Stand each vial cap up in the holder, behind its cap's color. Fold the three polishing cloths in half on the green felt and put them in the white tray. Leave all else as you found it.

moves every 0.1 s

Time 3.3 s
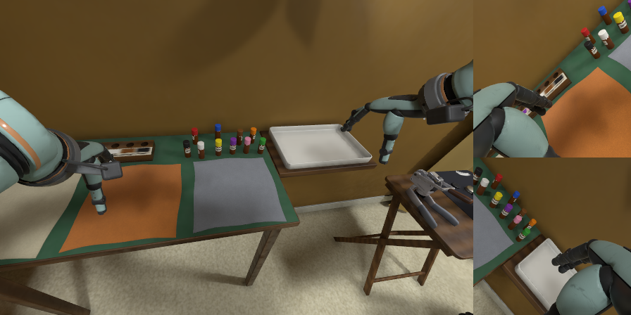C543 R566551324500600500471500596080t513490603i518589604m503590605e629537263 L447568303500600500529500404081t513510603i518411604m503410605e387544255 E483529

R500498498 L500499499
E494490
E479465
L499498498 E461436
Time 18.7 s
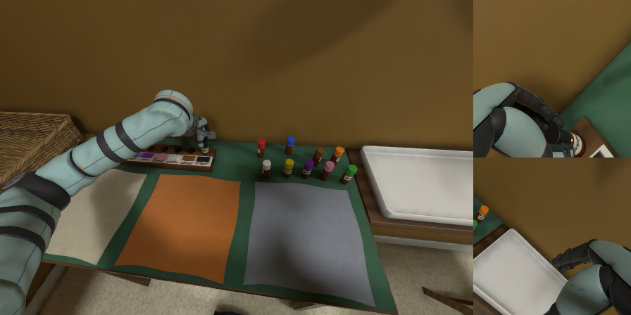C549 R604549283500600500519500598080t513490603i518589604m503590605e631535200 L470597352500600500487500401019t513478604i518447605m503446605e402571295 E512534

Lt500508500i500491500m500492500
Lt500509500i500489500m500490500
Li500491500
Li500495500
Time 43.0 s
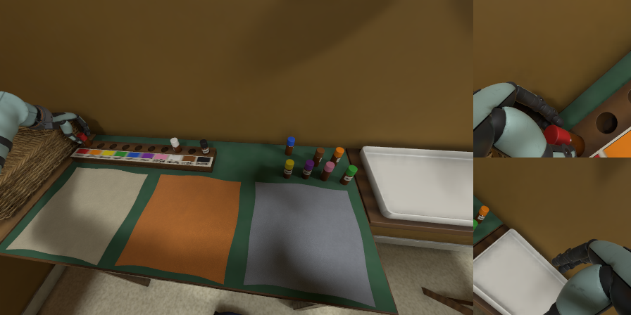C549 R604549284500600500519500598080t513490603i518589604m503590605e631535200 L368598366500600500497500400026t513481605i518443606m504442605e379569273 E512534

Lt500508499
Lt500505500i499494500
hold
hold
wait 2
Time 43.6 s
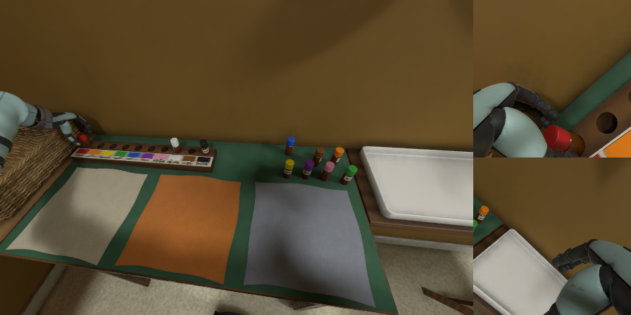C549 R604549284500600500519500598080t513490603i518589604m503590605e631535200 L368598366500600500497500400041t513488605i518434606m504434605e379569273 E512534

L500491499
L500484499
L501476498
L504471498
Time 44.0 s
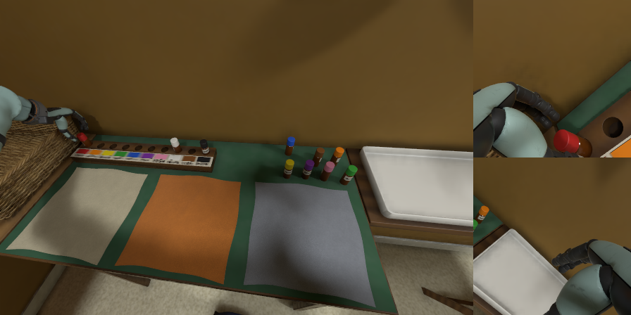C549 R604549284500600500519500598080t513490603i518589604m503590605e631535200 L368592366500600500497500400041t513488605i517434606m504434605e379567273 E512534

L517473495
L532478492
L542487490
L548495489
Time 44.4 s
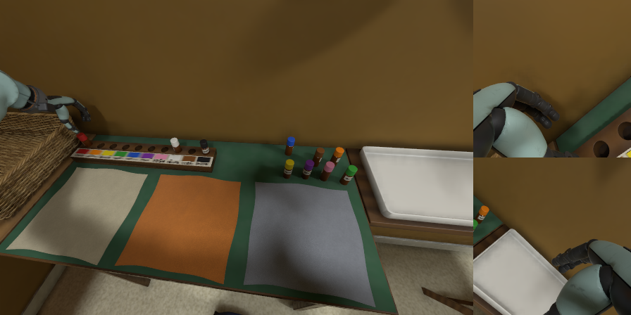C549 R604549284500600500519500598080t513490603i518589604m503590605e631535200 L380583363499600500497500400041t513488605i517434606m504434605e376564271 E512534

L549499489500502499500
L550499488500503499500
L550498488e503504504
L550498488500502499500e506505508
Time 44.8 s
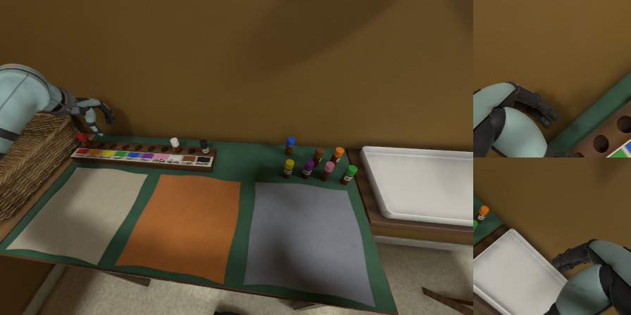C549 R604549284500600500519500598080t513490603i518589604m503590605e631535200 L401583359499600500495500400041t513488605i517434606m504434605e376564270 E512534

L550499489500503499500
L550499489500503499500
L550499488500503499500
L550498488500503499500
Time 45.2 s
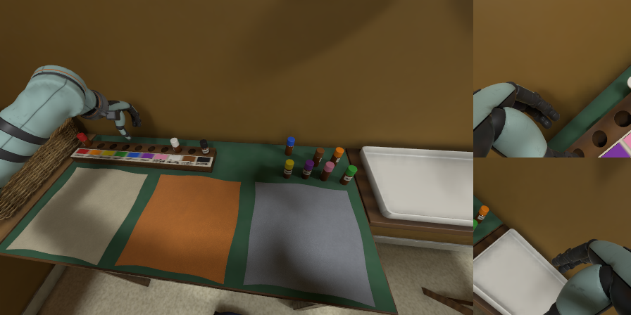C549 R604550284500600500519500598080t513490603i518589604m503590605e631535200 L423583354499600501491501400041t513488605i517434606m504434605e379564275 E512534

L550498489500503499500e517505521
L550498489500503499500e520507523
L549499489500503499500e522505524
L549499489e524504524
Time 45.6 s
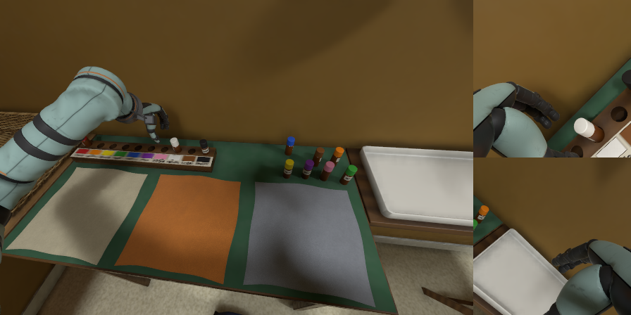C549 R604549283500600500519500598080t513490603i518589604m503590605e631535200 L445583350500600501487501401041t513488605i517434606m504434605e386566284 E512534

L549498488500502499500e527504524
L549498488500503500500e530504524
L549499488500503500500e533503525
L549498489500503499500e535502523
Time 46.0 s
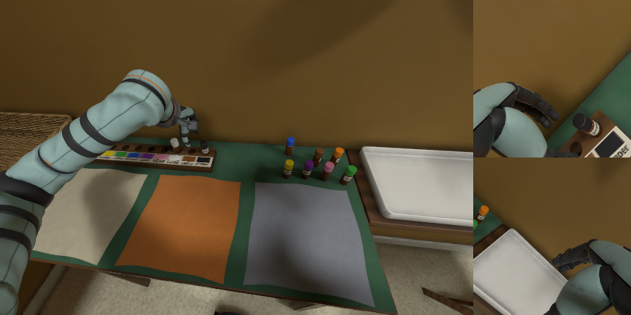C549 R604550284500600500519500598080t513490603i518589604m503590605e631535200 L467583345499600501484501401041t513488605i517434606m504434605e399567295 E512534

L549498489499503499500e537502521
L549498488500503499500e539500520
L548499488e540500518
L548498489500502500500e542500515
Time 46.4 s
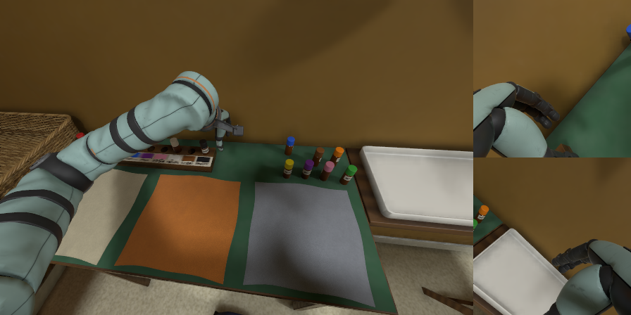C549 R604549283500600500519500598080t513490603i518589604m503590605e631535200 L489583340500600501481501402041t513488605i517434606m504434605e416566304 E512534

L548497489500503500500
L548498488500503499500
L548499488
L547499489
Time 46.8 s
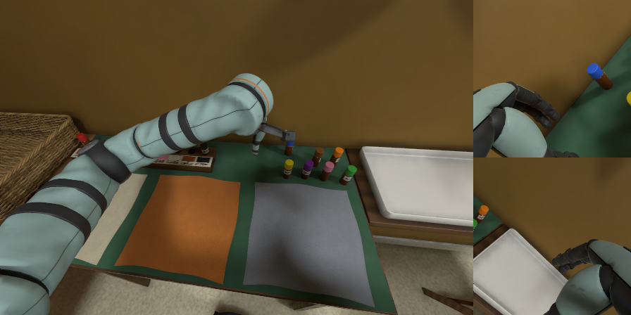C549 R604550283500600500519500598080t513490603i518589604m503590605e631535200 L511584336500600500477500403041t513488605i517434606m504434605e435565309 E512534

L547502489
L544507489e543505496
L529518492
L514528496
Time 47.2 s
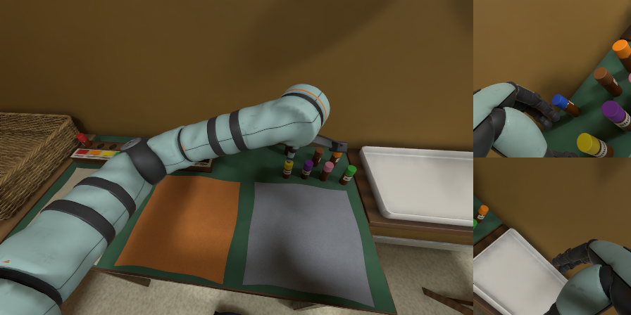C549 R604550284500600500519500598080t513490603i518589604m503590605e630535200 L529588332499600500477500403041t513488605i517434606m504434605e451566308 E512534

L503528498
L499522499
L499514499
L499508499
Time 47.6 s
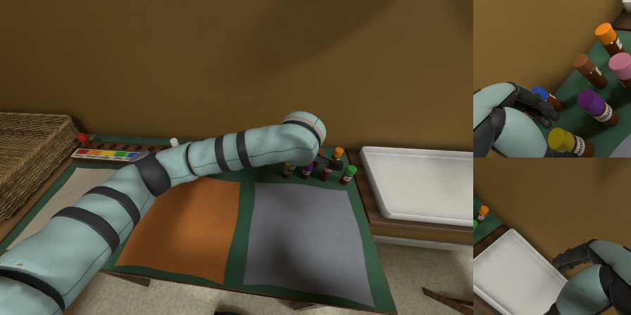C549 R604550283500600500519500598080t513490603i518589604m503590605e631535200 L531598332500600500477500403041t513488605i517434606m504434605e452572305 E512534

hold
hold
hold
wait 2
L497499499
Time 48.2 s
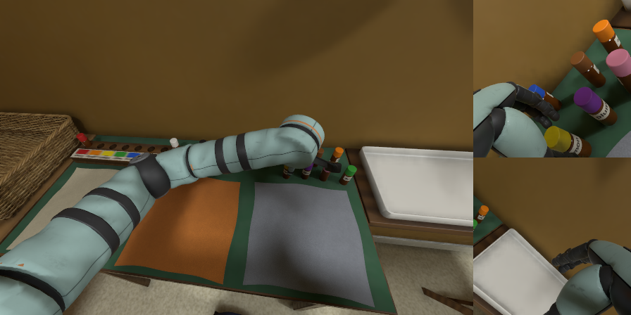C549 R604550284500600500519500598080t513490603i518589604m503590605e631535200 L530599332500600500477500403041t513488605i517434606m504434605e452573305 E512534

hold
hold
hold
Lt500494500i500506500m500505500
hold
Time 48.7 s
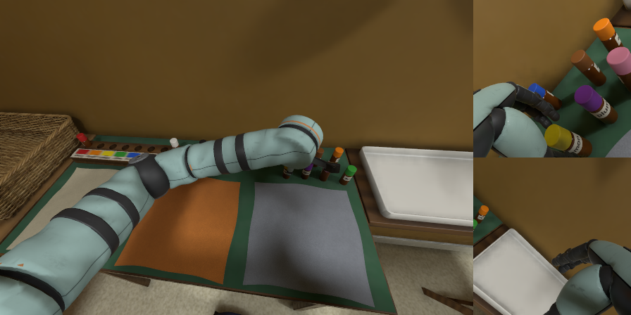C549 R604550284500600500519500598080t513490603i518589604m503590605e631535200 L530600332500600500477500403039t513487605i517435606m504435605e451573305 E512534

Lt500494500i500506500m500505500
Lt500495500i500506500m500505500
Lt500495500i500506500m500505500
Lt500495500i500507500m500505500
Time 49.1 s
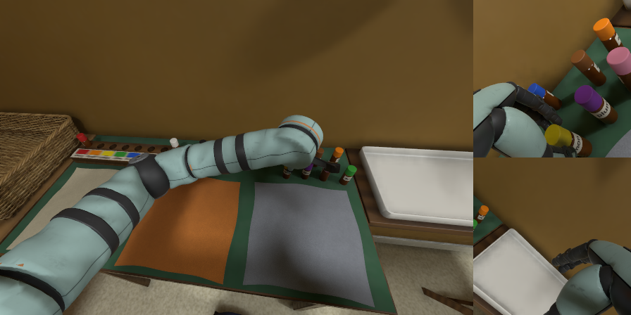C549 R604550284500600500519500598080t513490603i518589604m503590605e631535200 L530600332500600500477500403025t513480605i517443606m504442605e451573305 E512534

Lt500495500i500507500m500505500
Lt500495499i500507499m500505500
Lt499500499i500502499m500505500
Lm500505500
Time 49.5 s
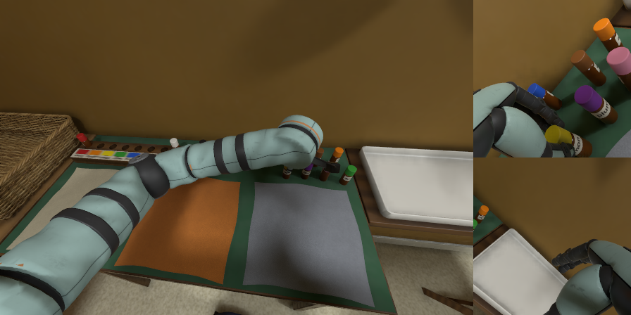C549 R604550284500600500519500598080t513490603i518589604m503590605e631535200 L530600332500600500477500403017t513478605i518448606m504447605e451573305 E512534

Lt500496499i500504499m500500499
Lt501489498i500507498m500500499
Lt501485497i500509498m500501499
Lm500503499
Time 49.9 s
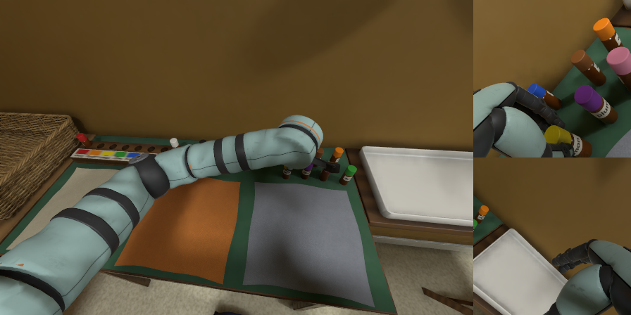C549 R604550284500600500519500598080t513490603i518589604m503590605e631535200 L530600332500600500477500403016t512476604i518449605m504447605e451573305 E512534

Li499509497m500504499
Lt502488497
hold
Lt502487496i499509497m500504498
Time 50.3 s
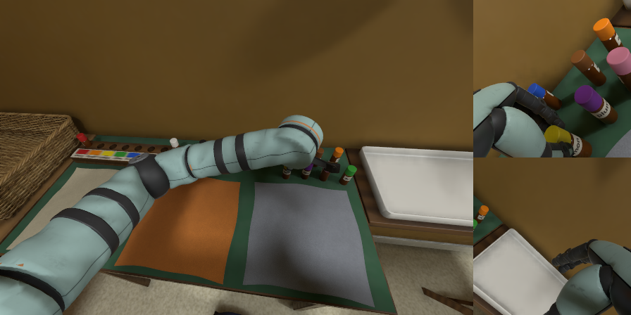C549 R604550284500600500519500598080t513490603i518589604m503590605e631535200 L530600332500600500477500403015t512476605i518449606m503448605e451573305 E512534

hold
L499495499t502486496i499510497
L499488499
L499480499i500511496
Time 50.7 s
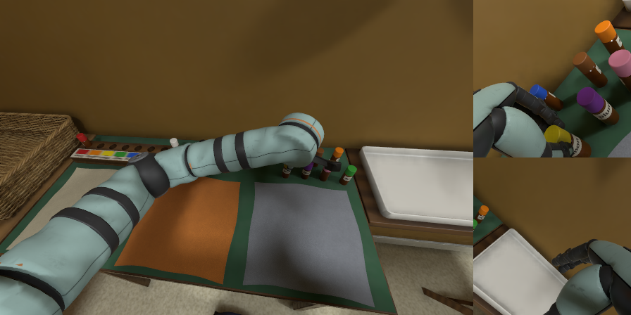C549 R604550283500600500519500598080t513490603i518589604m503590605e631535200 L530598332500600500477500403015t512476604i517449606m503448605e451572306 E512534

L499473499t502485496
L497467500
L493460501
L483461503t503484495m501505498
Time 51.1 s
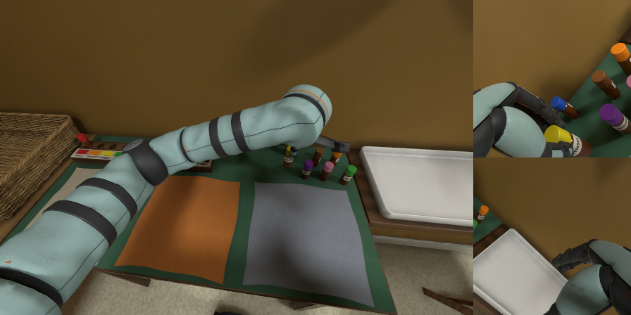C549 R604550283500600500519500598080t513490603i518589604m503590605e631535200 L529584332500600500477501403014t512476605i519450606m503448605e452564308 E512534

L469470506500499500500i498511496
L458481508500498500500
L453491509m500505498
L451497510500498501500e459505497
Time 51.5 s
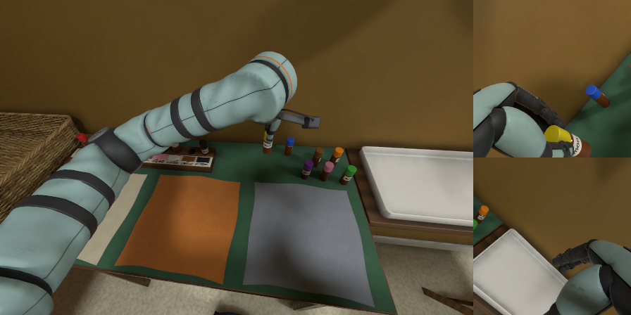C549 R604550284500600500519500598080t513490603i518589604m503590605e631535200 L513575336501600501479501402014t513476605i518450606m504448605e438559310 E512534

L450499510499498501500e460507494
L450499510499498501500e459507491
L451499510500498500500e460507489
L451499510500498500500e462506487
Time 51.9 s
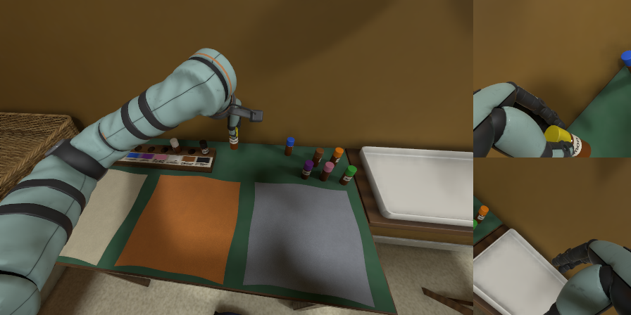C549 R604550283500600500519500598080t513490603i518589604m503590605e631536200 L491575340501600501481501402014t513476605i518450606m503448605e419562306 E512534

L450499511500498501500e463506485
L451499511500498501500e465505483
L451499510e467505481
L451499510500498500500e469504480
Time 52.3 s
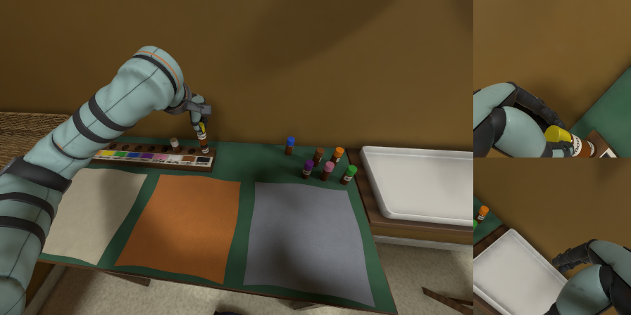C549 R604549283500600500519500598080t513490603i518589604m503590605e631536200 L470575345500600501484501401014t513476605i518450606m503448605e403564298 E512534

L451499510500497500500e472503480
L452499510500498501500e475503480
L452499510500498501500e478503480
L451499510e480503481
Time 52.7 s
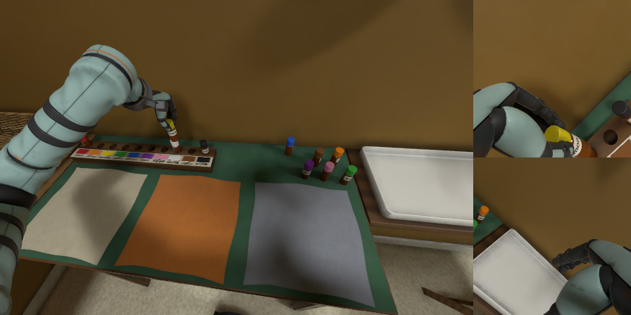C549 R604550284500600500519500598080t513490603i518589604m503590605e631536200 L449575350500600500487500401014t513476605i518450606m503448605e391565289 E512534

L451498510500498501500e482502482
L452498510e485502483
L452499510500498500500t501484495e488502484
L452499509500497500500e490502487
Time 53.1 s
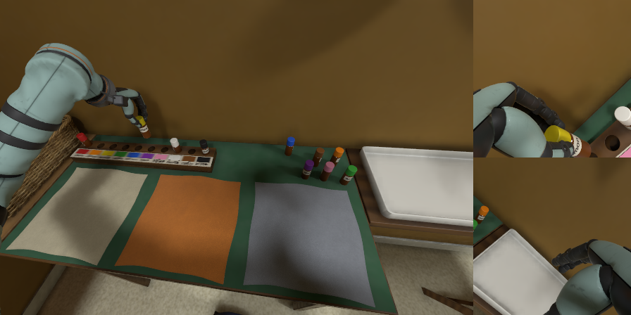C549 R604550284500600500519500598080t513490603i518589604m503590605e631536200 L428575355501600500489500401014t513476605i518450606m503448605e384566280 E512534

L452499509e492502489
L452499510500498501500e494502492
L452498510e496500495
L453502510e498502496
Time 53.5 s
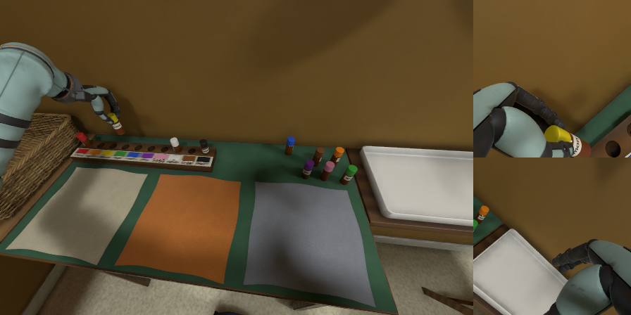C549 R604549283500600500519500598080t513490603i518589604m503590605e631535200 L406575359501600500492500400014t513476605i518450606m503448605e380566276 E512534

L455507509501499501500e500504498
L464516507e502509498
L479526504e503515497
L491529502e504517497
